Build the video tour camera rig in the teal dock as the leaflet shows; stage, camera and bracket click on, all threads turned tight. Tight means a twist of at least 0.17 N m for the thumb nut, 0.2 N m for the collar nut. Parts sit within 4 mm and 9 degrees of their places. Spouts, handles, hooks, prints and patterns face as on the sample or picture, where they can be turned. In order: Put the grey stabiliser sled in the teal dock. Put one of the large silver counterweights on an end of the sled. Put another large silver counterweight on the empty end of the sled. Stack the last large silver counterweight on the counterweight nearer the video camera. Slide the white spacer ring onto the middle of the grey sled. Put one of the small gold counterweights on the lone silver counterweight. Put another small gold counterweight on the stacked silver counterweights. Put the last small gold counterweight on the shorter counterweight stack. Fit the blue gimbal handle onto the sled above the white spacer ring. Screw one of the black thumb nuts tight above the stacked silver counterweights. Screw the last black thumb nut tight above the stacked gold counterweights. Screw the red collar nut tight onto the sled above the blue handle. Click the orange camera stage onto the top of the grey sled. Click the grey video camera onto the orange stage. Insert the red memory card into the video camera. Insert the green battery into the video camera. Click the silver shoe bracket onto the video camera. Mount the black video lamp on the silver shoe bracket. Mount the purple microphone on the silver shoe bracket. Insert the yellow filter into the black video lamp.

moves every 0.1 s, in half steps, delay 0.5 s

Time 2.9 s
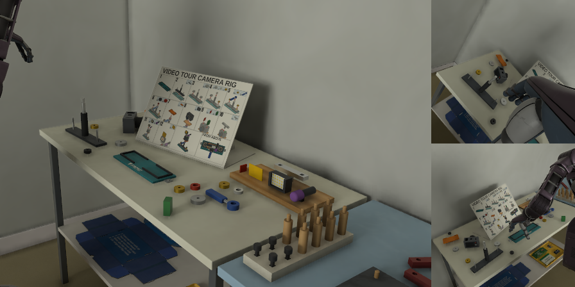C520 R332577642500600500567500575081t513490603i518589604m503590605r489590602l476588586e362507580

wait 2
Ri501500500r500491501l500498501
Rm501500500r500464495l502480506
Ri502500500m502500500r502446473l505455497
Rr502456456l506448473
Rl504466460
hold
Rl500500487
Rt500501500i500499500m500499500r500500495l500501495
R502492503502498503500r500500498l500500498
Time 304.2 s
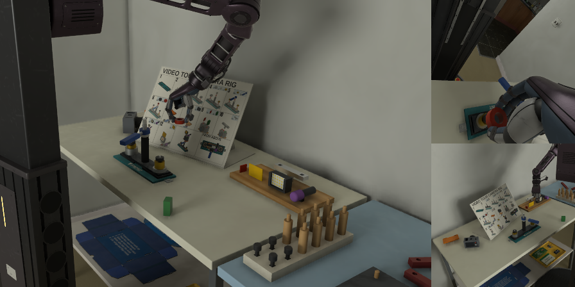C520 R469607596500600501402500519024t513520604i520557606m505557605r491535547l482535543e506520548

B507551473
B505541478
B504532483
B503521489
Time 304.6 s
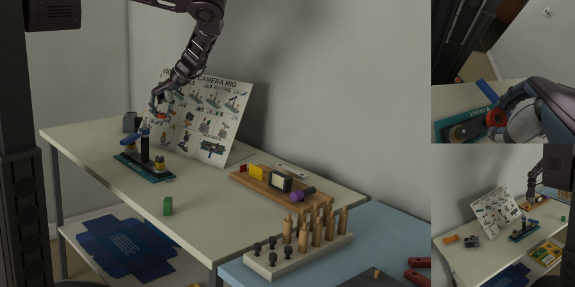C520 R455607609500600501404500529024t512520604i520557606m505557605r491536547l482535543e487520556

B501509495
hold
hold
Rt503516496
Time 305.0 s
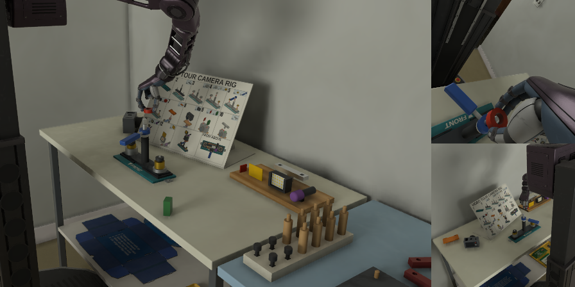C520 R443607621500600500407500537024t512520604i520557605m505557605r491536547l482535543e472520565

hold
hold
R497482502500492500500
R498466501500482500500
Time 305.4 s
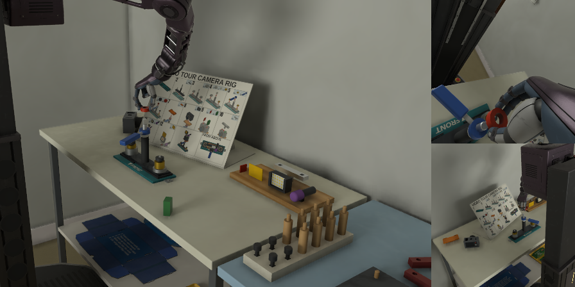C520 R441607623500600500408500539024t512520604i520557605m505557605r491536547l482535543e468520568

R498466501500472500500
R498474504500464500500
R496482505500460500500
R497488507499458498500t500516496m500494498e504494537
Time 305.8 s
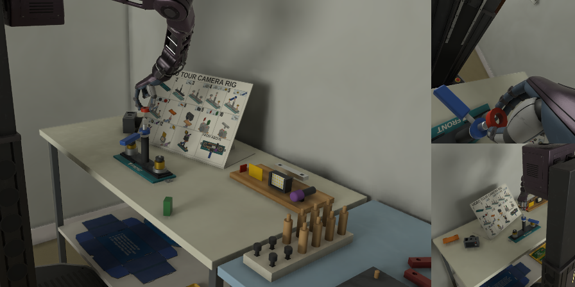C520 R441607623500600501408500539024t513520604i520557605m505556605r491536547l482535543e468520568

R496492505499458498500e503494540
R496494505500458500500e502496538
R495496503500458500500
R495498503498460501500
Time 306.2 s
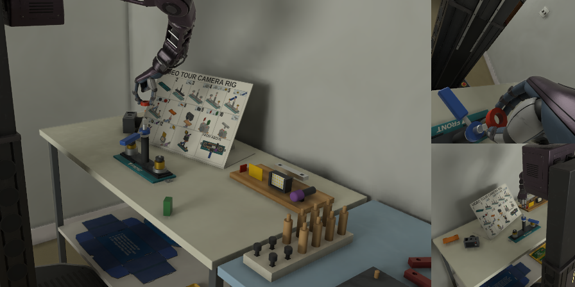C520 R441601623499600501403499523024t513520604i520557605m505556605r491536547l482535543e469517569

R496498505499460498500
R496500505499460498500
R496500505499458498500e497498537
R497502502500458500500
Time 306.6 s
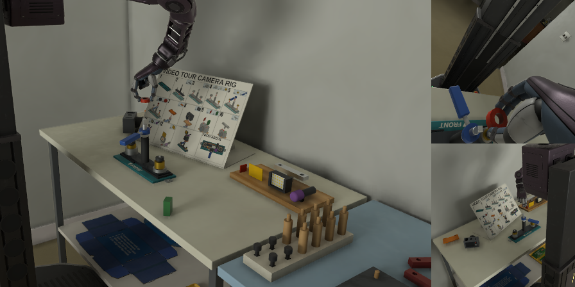C520 R441600624500600501400500494024t512520604i520557605m505556605r491536547l482535543e469516576

R497502502500458500500
R495506503500460500500e494502536
R495508503499460498500
R496510505499460498500
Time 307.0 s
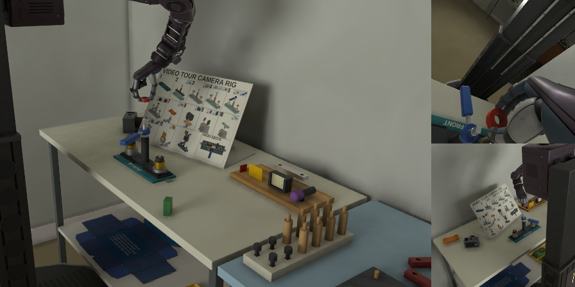C520 R441599625500600500406500467024t512520604i520557605m505556605r491536547l482535543e469516583

R495514503500458500500
R497518502500458500500
R497526502500458500500e488510538
R497532502499460498500
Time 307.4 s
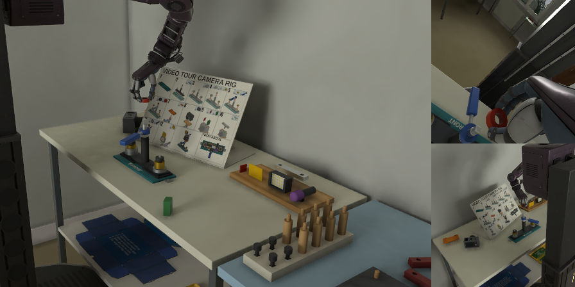C520 R440600625500600500419500442024t512520604i520557605m505556605r491536547l482535543e468517590

R495540503499466498500t502516496
R497542502500472500500
R498530501500484500500
hold
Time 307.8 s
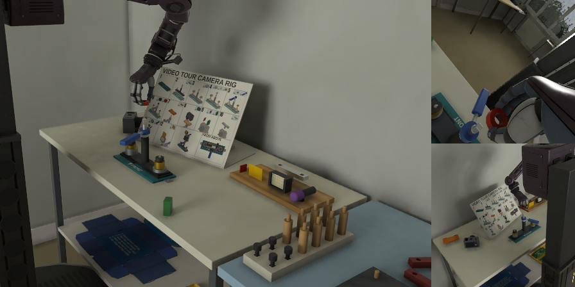C520 R440603626500600500438500421024t512520604i520557605m505556605r491536547l482535543e467518597

hold
R496498500502500499500
hold
hold
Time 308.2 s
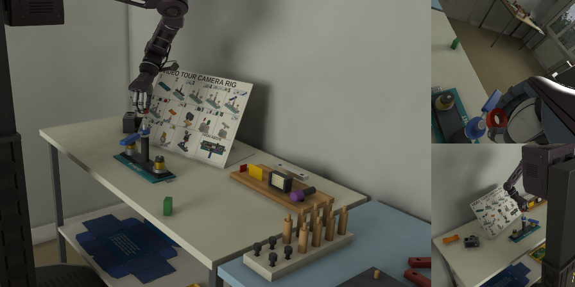C520 R440611626500600500459500409024t512520604i520557605m505556605r491536547l482535543e464523604

hold
hold
hold
R497500499
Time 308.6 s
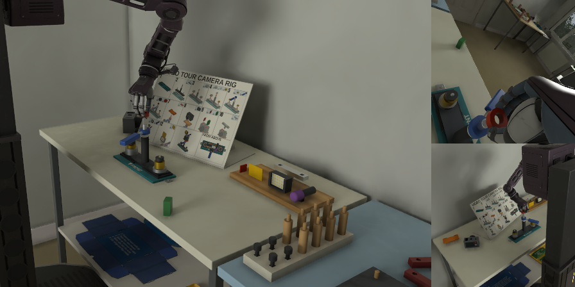C520 R440612626500600500462500408024t512520604i520557605m505556605r491536547l482535543e463524605

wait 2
R498510497
R500522496
R500528496
R499526498
R498524501
R497524502
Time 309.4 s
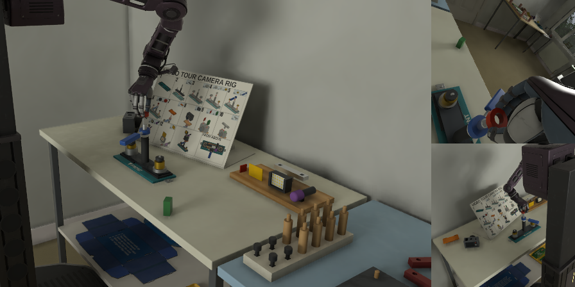C520 R440612626500600500462500408024t512520604i520557605m505556605r491536547l482535543e463524605

R496524500
R497522499
R497514499e495506508
R498506501
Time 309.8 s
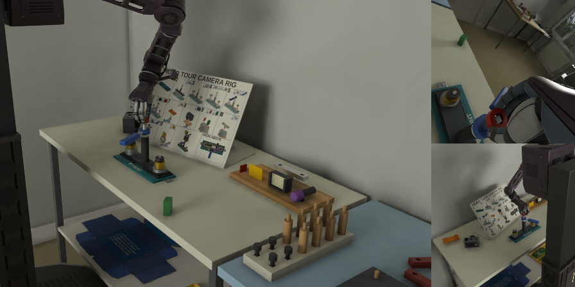C520 R440618625500600500462500408024t512520604i520557605m505556605r491536547l482535543e462527605

hold
hold
R497500499500506500500
R497500499500516500500
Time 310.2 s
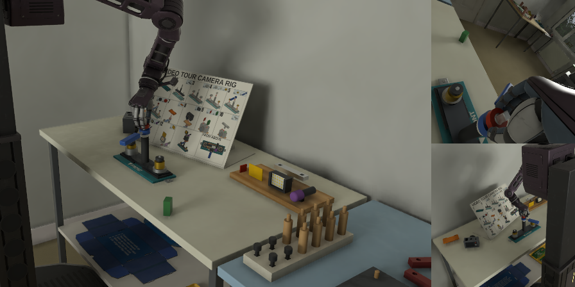C520 R440622625500600500462500408024t513520605i520557605m505556605r491536547l482535543e460531605

R497502499500546500500
R497502499500578500500
R497500499500606500500e518508433
R497500499500618500500
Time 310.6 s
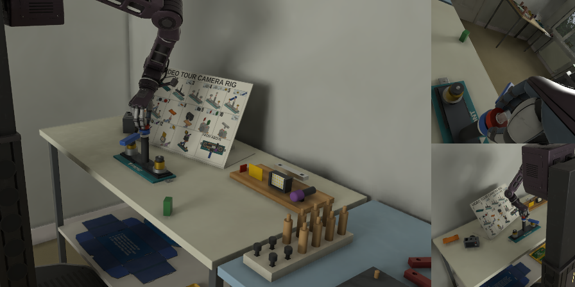C520 R440623625500600500461500408024t513520605i520557605m505556605r491536547l482535543e460531606

R497502499500624500500t503516496i500492498
R497502499500624500500e514500403
R497500499500624500500
R497500499500622500500e505490408
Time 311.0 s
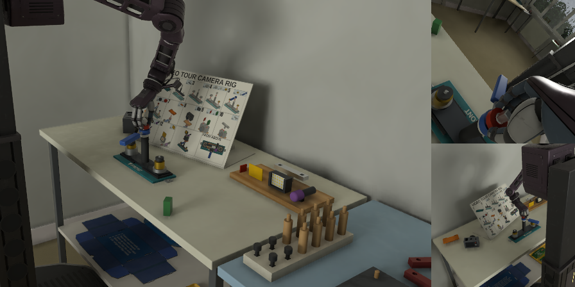C520 R440623625500600500431500427024t512520605i520556605m505556605r491536547l482535543e462532601

R497500499500614500500
R497500499500604500500
R497500499503580501500
R497500499503556501500t503512497i498494498m500495498
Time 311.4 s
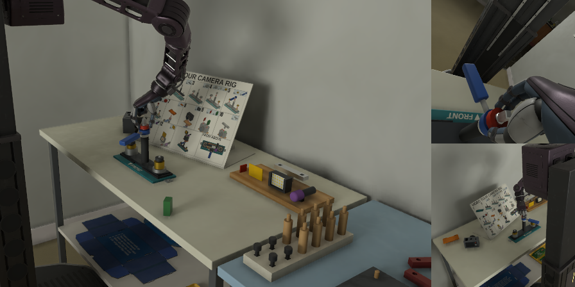C520 R440623626500600500400500501024t512520604i521556605m505556605r491536547l482535543e465533584

R497500499500532500500t501504499i499498499m500498499
R496500500t500499500i500501500m500501500e501498497
R496500500500498500500t500497500i501503500m500503500e495512487
R497500499500484500500t500495500i501505500m500505500e490520480
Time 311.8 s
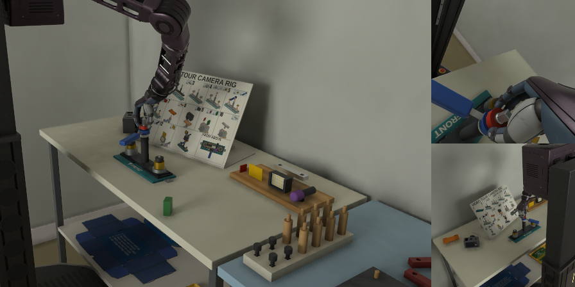C520 R440623626500600499427501568024t512520604i521556605m505556605r491536547l482535543e465530569

R497500499500454500500t501495500i500506500m500507500r500500501l500500502
R498500501500422500500t501498500i499504500m500505500r500498505l500499503
R497498502501396502500m500502500r500499504l501498505e498524550
R499498503500384500500t500501500r500497504l500499503
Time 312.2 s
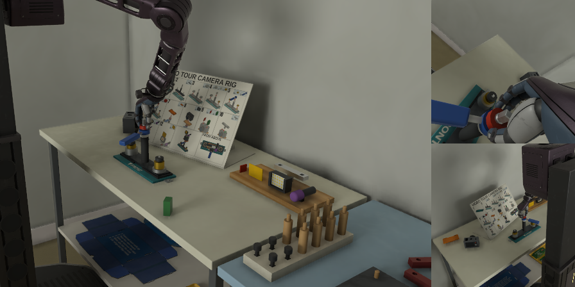C520 R440623626500600500441500581027t512518604i521557605m505557605r491536547l482535543e466527568

R499498503500380500500t500501500r500498503l500500503
R499498503500378500500r500499503l500500501e494504599
R498498501497378499500l500500501
R500498500499380498500l500500501e488488605
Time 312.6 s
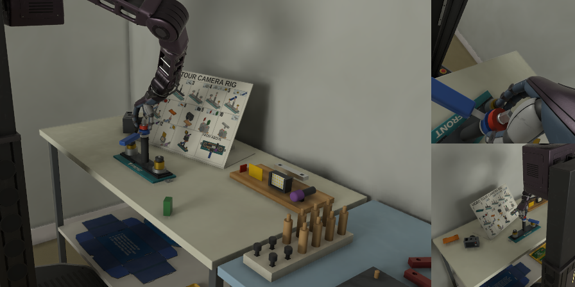C520 R440623625500600500416500554037t512514604i521563605m505564605r491535550l482534545e464533567

R501498502499386498500r500501501
R501498502499398498500t500505500i500495500m500495500l501499502
R498500501499422498500
R497500499499448498500i500495500m500495500
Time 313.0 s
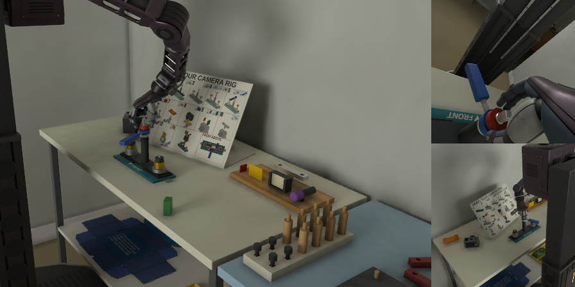C520 R440623625499600501403499476036t513515604i520563605m505564605r492533554l482533548e464535583

R499500498t500504500i500495500m500495500
R500500500499506498500t500499500i499500500m500495500
R498500501500544500500m500497500e508498479
R498500501502578499500t501506499i499497499m500498499l500500499
